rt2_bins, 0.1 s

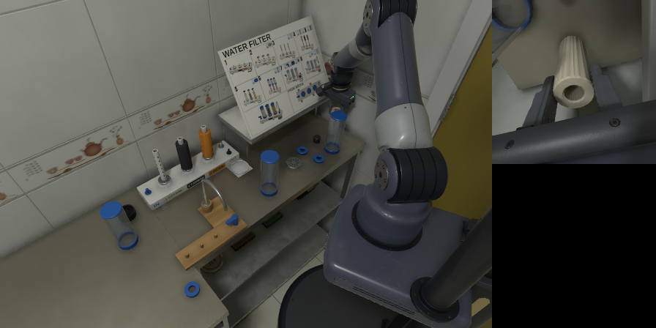R 311 -491 877, -4 -10 -99, 92 -39 0, 39. Base. Camera 141 544 1614, 35 -62 -71, -89 -46 -3

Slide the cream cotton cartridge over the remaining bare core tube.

0 131 132 144 128 128 128 184 128 128 128
